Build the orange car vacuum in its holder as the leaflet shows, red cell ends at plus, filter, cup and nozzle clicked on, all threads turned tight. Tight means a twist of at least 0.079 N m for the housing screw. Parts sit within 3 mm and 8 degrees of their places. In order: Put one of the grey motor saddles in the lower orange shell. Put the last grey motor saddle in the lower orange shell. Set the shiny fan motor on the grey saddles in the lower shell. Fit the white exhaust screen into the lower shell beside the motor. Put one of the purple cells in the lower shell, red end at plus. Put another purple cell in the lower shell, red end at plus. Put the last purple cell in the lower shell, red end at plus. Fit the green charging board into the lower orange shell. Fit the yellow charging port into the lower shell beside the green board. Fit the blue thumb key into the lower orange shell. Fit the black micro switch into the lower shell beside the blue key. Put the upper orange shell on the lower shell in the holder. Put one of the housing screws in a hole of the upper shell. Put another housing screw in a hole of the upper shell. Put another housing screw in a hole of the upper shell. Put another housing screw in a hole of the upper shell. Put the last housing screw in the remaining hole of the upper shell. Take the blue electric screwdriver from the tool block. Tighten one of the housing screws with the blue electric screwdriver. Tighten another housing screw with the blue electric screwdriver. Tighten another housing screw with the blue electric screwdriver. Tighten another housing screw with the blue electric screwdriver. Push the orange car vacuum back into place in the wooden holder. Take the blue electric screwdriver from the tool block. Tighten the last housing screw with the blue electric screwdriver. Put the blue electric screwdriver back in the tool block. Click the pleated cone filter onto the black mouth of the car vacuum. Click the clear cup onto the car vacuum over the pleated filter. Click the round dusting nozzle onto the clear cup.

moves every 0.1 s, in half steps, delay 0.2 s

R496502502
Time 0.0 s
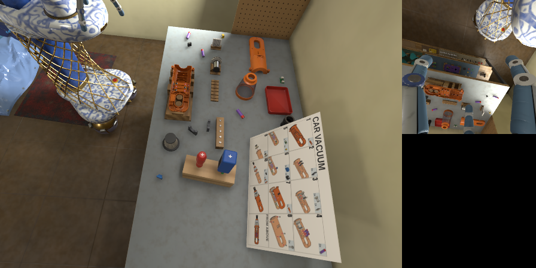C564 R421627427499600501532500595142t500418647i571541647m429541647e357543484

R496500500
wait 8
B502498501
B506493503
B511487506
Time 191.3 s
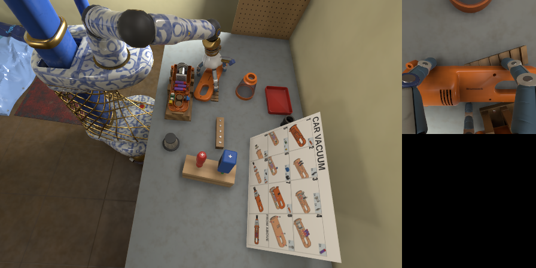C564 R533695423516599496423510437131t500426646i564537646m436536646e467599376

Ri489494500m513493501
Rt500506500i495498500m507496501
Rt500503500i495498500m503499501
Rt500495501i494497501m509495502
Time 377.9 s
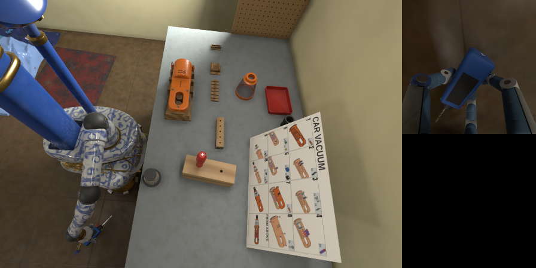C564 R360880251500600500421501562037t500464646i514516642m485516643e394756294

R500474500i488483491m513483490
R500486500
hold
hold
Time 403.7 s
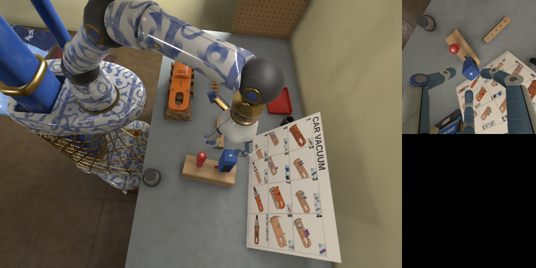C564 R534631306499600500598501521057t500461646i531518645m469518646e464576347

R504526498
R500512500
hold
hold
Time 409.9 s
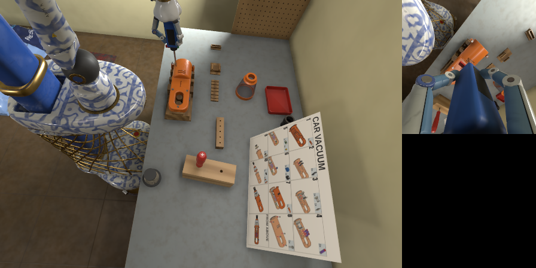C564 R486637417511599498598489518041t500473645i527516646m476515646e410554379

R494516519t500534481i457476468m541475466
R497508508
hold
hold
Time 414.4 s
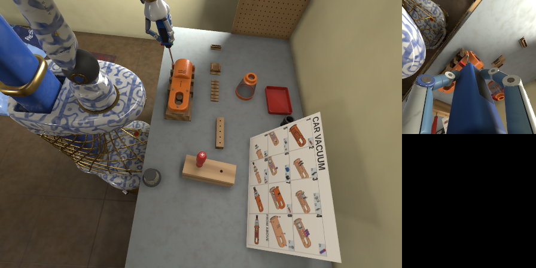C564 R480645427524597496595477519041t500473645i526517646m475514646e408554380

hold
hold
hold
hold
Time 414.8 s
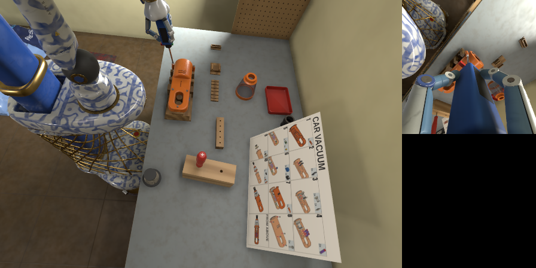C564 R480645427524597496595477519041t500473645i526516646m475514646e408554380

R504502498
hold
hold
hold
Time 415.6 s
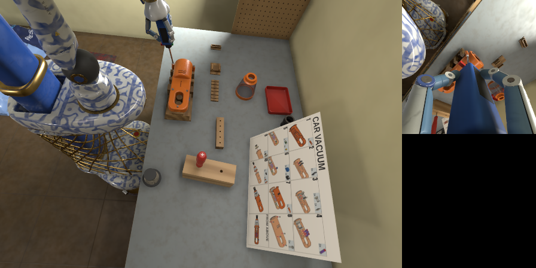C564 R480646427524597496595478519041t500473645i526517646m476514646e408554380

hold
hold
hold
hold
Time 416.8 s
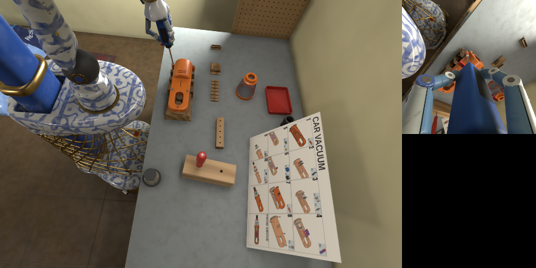C564 R480646427524597496595477519041t500473645i527516646m476515646e408554380

hold
hold
hold
hold
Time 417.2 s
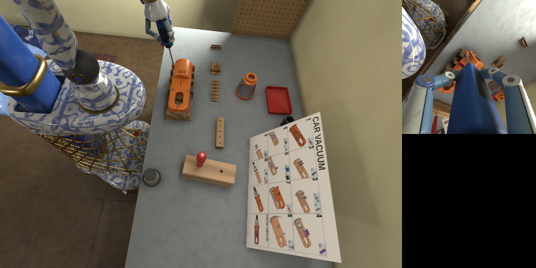C564 R480646427524597496595478519041t500473645i527516646m476515646e408554380

hold
hold
hold
hold
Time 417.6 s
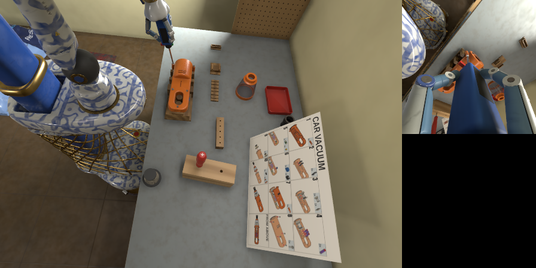C564 R480646427524597496595477519041t500473645i527516646m476515646e408554380

hold
hold
hold
hold
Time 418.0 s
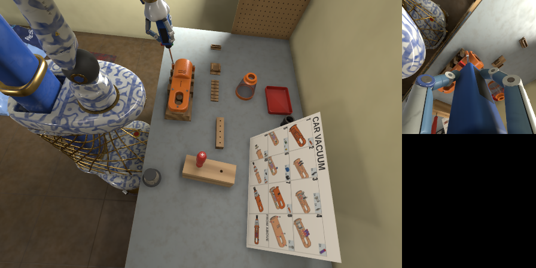C564 R480646427524597496595478519041t500473645i527516646m476515646e408554380

hold
Rt500531484i457477469m542475462
hold
hold
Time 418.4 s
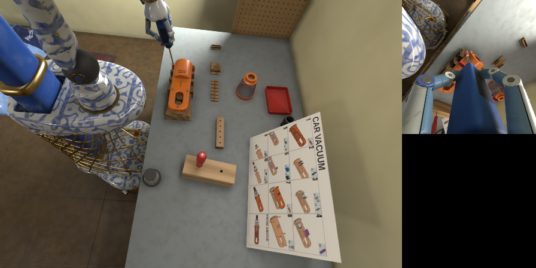C564 R480646427524597496595478519041t500473645i527516646m476515646e408554380

hold
hold
hold
hold
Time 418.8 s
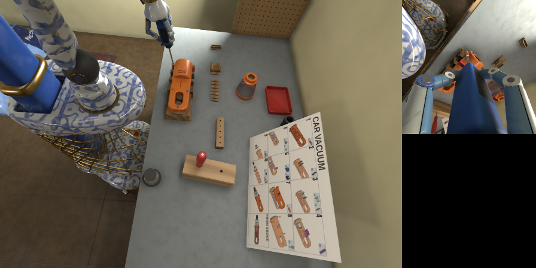C564 R480646427524597496595478519041t500473645i526516646m476515646e408554380

hold
hold
hold
hold
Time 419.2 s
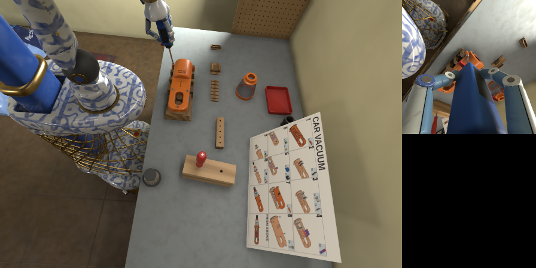C564 R480646427524597496596478519041t500473645i526516646m476515646e408554380

hold
hold
hold
hold
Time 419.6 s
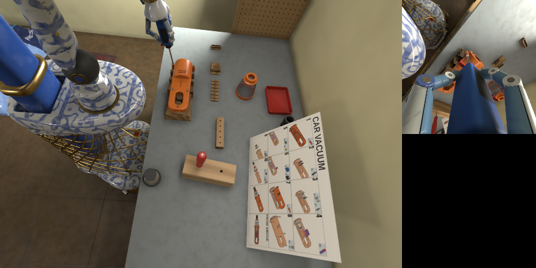C564 R480646427524597496596478519041t500473645i526516646m476515646e408554380

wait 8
R504502498
hold
hold
hold
hold
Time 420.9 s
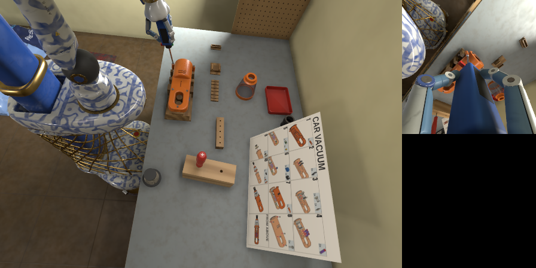C564 R480646427524597496596478519041t500473645i526516646m476515646e408554380

Rt501531485m542475461
hold
hold
hold
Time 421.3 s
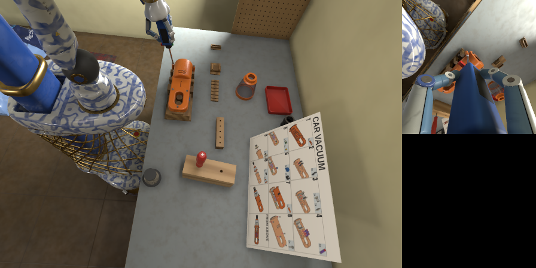C564 R480646427524597496596478519041t500473645i526516646m476515646e408554380

R502504498
hold
hold
hold
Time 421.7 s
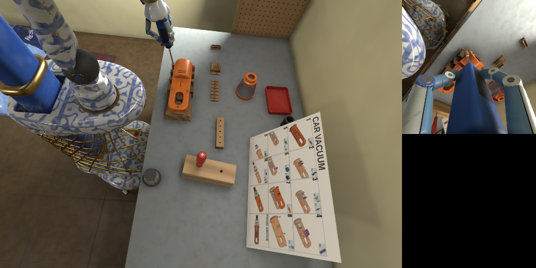C564 R480646427524597496596478519041t500473645i526516646m476514646e408554380

R504504498
hold
hold
hold
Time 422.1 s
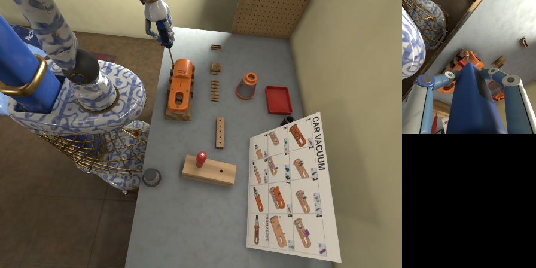C564 R480646427524597496596478519041t500473645i526516646m476514646e408554380

hold
hold
R504504498
hold
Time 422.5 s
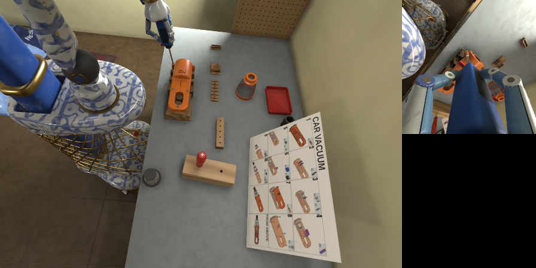C564 R480646427524597496596478519041t500473645i526516646m476514646e408554380

hold
hold
hold
hold
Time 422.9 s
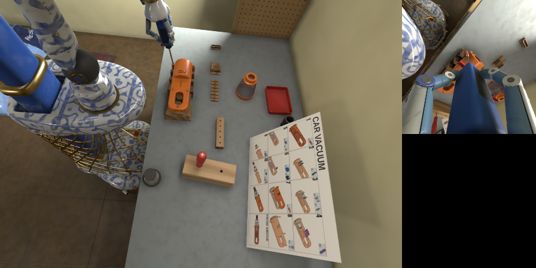C564 R480646427524597496596478519041t500473645i526516646m476514646e408554380

hold
hold
hold
hold
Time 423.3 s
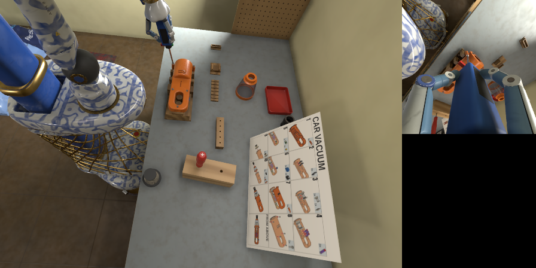C564 R480646427523597496596478519041t500473645i526516646m476514646e408554380

Rt501531485i457477470m543475460
hold
hold
hold
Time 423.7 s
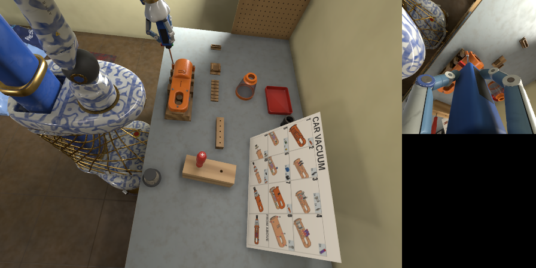C564 R480646427523597496596478519041t500473645i526516646m476514646e408554380

hold
hold
hold
hold
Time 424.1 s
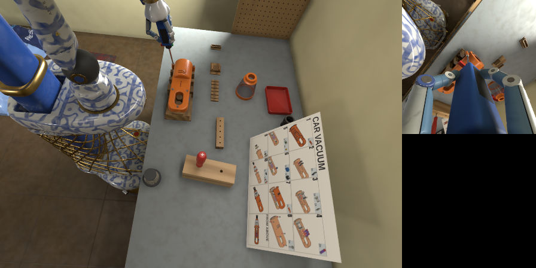C564 R480646427523597496596478519041t500473645i526516646m476514646e408554380

hold
hold
hold
hold
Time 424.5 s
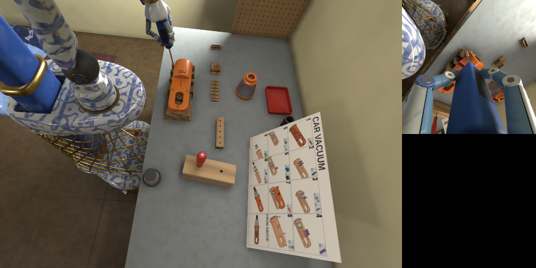C564 R480646427523597496596478519041t500473645i526516646m476514646e408554380

hold
hold
hold
hold
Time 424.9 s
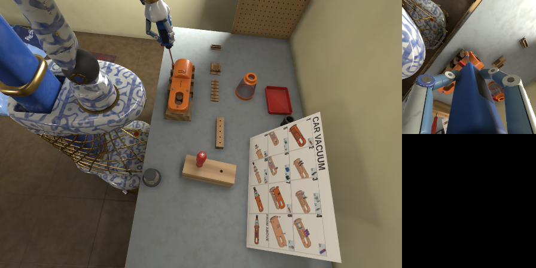C564 R480646427523597496596478519041t500473645i526516646m476514646e408554380

hold
hold
hold
hold
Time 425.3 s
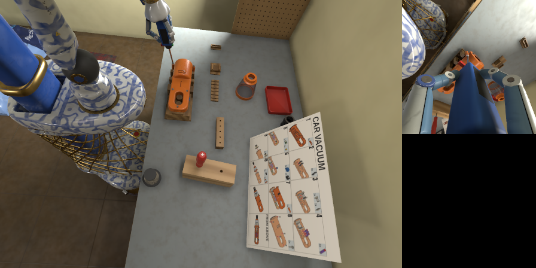C564 R480646427523597496596478519041t500473645i526516646m476514646e408554380

hold
hold
hold
hold
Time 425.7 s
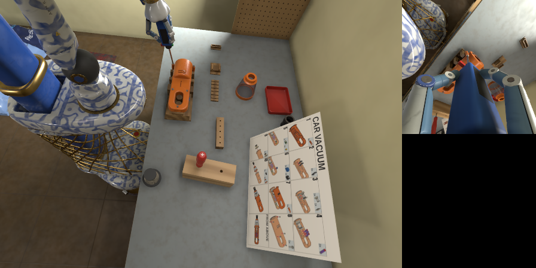C564 R480646427523597496596478519041t500473645i527516646m476514646e408554380

hold
hold
hold
hold
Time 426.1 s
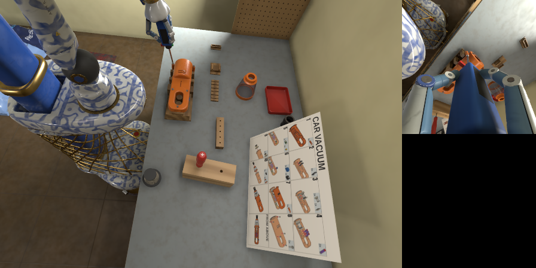C564 R480646427523597496596478519041t500473645i526516646m476514646e408554380

hold
hold
Rt501531485i457478470m543475459
hold
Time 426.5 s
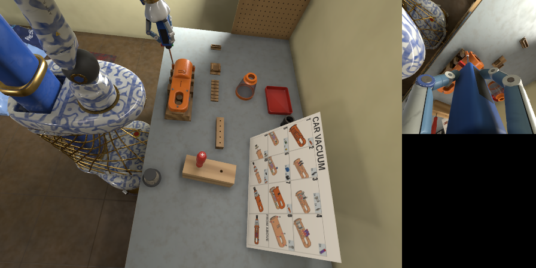C564 R480647427523597496596478519041t500473645i527516646m476514646e408554380

hold
hold
hold
hold
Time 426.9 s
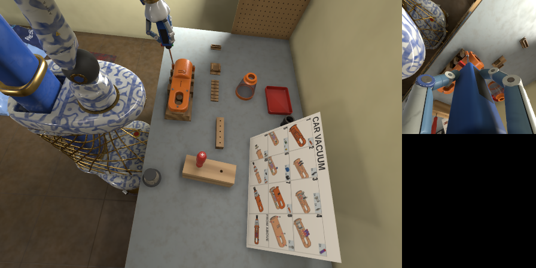C564 R480647427523597496596478519041t500473645i526516646m476514646e408554380

hold
hold
hold
hold
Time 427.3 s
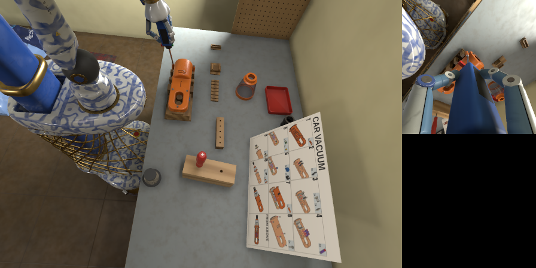C564 R480647427523597496596478519041t500473645i526516646m476514646e409554380

hold
hold
hold
R504502498
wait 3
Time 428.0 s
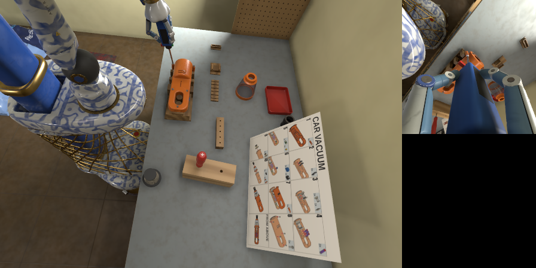C564 R480647427523597496596478519041t500473645i526516646m476514646e409554380

hold
hold
hold
hold
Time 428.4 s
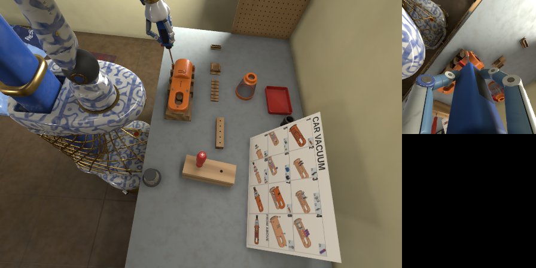C564 R480647427523597496596478519041t500473645i526516646m476514646e409554380

R502500498500500498500
hold
hold
R504500498498500498500
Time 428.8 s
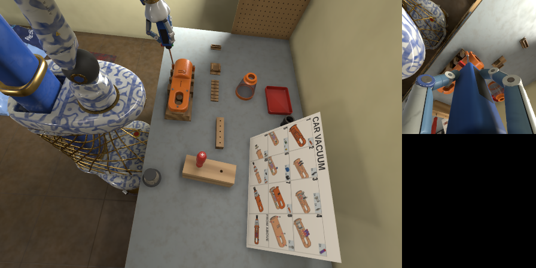C564 R480647427523597496596478519041t500473645i526516646m476514646e409554380

hold
R502502498t501531486m543475458
R502504498497500494500
hold
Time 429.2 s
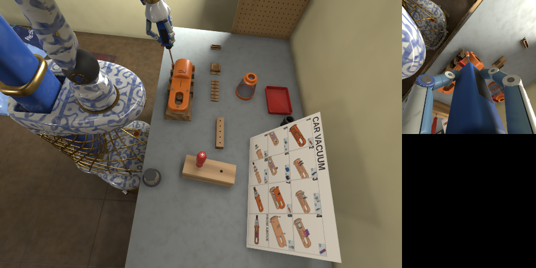C564 R480647427522597496596479520041t500473645i526516646m476514646e409554380

hold
hold
hold
hold
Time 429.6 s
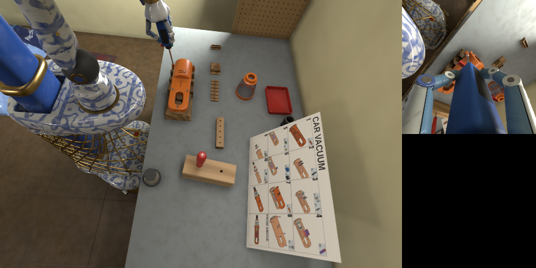C564 R480647427524597496595478520041t500472646i527516646m476514646e409554380

hold
R504502498500502498500
hold
hold
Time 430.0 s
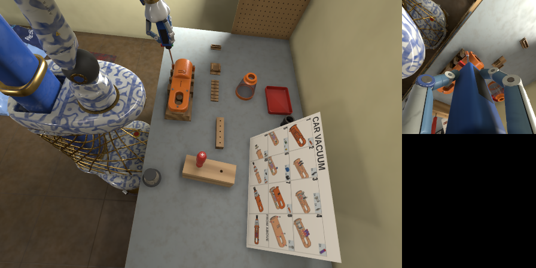C564 R480647427523597496595478520041t500472646i527516646m476514646e409554380

R502500498498500498500
hold
Rt501532485i457479471
hold
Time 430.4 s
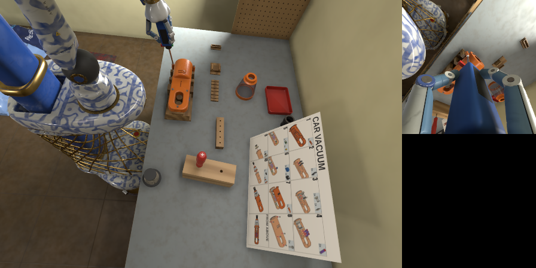C564 R480647427522597496596479519041t500472646i527515646m476514646e409554380

hold
R504502498
R504502498497500494500
hold
R502504498
hold
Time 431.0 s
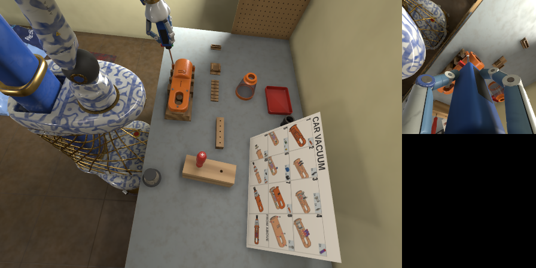C564 R480647427523597496596478520041t500472646i527516646m476514646e409554380

hold
hold
R504502498
R504500498500502498500
